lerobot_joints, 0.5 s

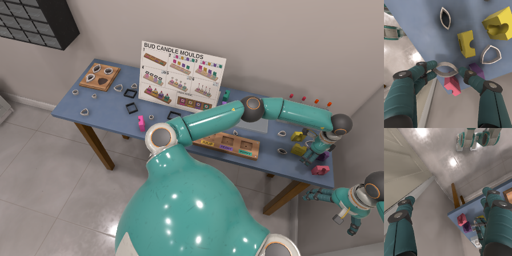R joints 130 103 -68 133 124 -101 -27, 332 -280 211, 0 0 -100, 0 100 0, 126, tips 0 -75 146, 12 74 147, -12 74 147. L joints 130 11 -83 43 -77 89 62, 561 -138 83, 0 -1 -100, 100 4 0, 41, tips 0 29 146, 12 -28 146, -12 -30 146. Torso joints 366. Base. Camera -112 -104 929, 39 39 -83, 74 -68 3
{"right_j1.pos": 129.7, "right_j2.pos": 103.4, "right_j3.pos": -67.6, "right_j4.pos": 133.3, "right_j5.pos": 123.7, "right_j6.pos": -100.5, "right_j7.pos": -26.8, "right_grip.pos": 100, "right_thumb_x.pos": 0.0, "right_thumb_y.pos": -74.9, "right_thumb_z.pos": 145.6, "right_index_x.pos": 11.5, "right_index_y.pos": 73.6, "right_index_z.pos": 146.7, "right_middle_x.pos": -11.5, "right_middle_y.pos": 73.6, "right_middle_z.pos": 146.7, "left_j1.pos": 129.6, "left_j2.pos": 10.5, "left_j3.pos": -83.2, "left_j4.pos": 43.3, "left_j5.pos": -77.1, "left_j6.pos": 88.7, "left_j7.pos": 62.1, "left_grip.pos": 32, "left_thumb_x.pos": 0.0, "left_thumb_y.pos": 29.0, "left_thumb_z.pos": 145.5, "left_index_x.pos": 11.5, "left_index_y.pos": -28.5, "left_index_z.pos": 146.4, "left_middle_x.pos": -11.5, "left_middle_y.pos": -29.7, "left_middle_z.pos": 146.4, "t1.pos": 366.4, "forward.pos": 0.0, "left.pos": 0.0, "turn_left.pos": 0.0}

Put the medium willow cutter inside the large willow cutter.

{"right_j1.pos": 129.7, "right_j2.pos": 103.5, "right_j3.pos": -67.6, "right_j4.pos": 133.3, "right_j5.pos": 123.7, "right_j6.pos": -100.5, "right_j7.pos": -26.9, "right_grip.pos": 100, "right_thumb_x.pos": 0.0, "right_thumb_y.pos": -74.9, "right_thumb_z.pos": 145.6, "right_index_x.pos": 11.5, "right_index_y.pos": 73.6, "right_index_z.pos": 146.8, "right_middle_x.pos": -11.5, "right_middle_y.pos": 73.6, "right_middle_z.pos": 146.8, "left_j1.pos": 129.4, "left_j2.pos": 25.8, "left_j3.pos": -82.2, "left_j4.pos": 54.1, "left_j5.pos": -76.4, "left_j6.pos": 91.7, "left_j7.pos": 58.2, "left_grip.pos": 21, "left_thumb_x.pos": 0.0, "left_thumb_y.pos": 25.9, "left_thumb_z.pos": 144.9, "left_index_x.pos": 11.5, "left_index_y.pos": -25.9, "left_index_z.pos": 145.8, "left_middle_x.pos": -11.5, "left_middle_y.pos": -26.3, "left_middle_z.pos": 145.8, "t1.pos": 366.4, "forward.pos": -0.2, "left.pos": 0.2, "turn_left.pos": 0.0}
